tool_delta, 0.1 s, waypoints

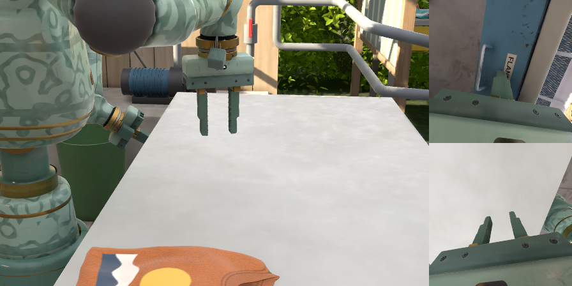R 7 295 933, 1 100 0, -98 1 -21, 39. L -167 541 1547, 81 57 13, 58 -82 -6, 0. Base. Camera 1269, 0 33 94, 100 0 0

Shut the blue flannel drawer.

R500498501500500500500 L498500500500500499500 B500500499
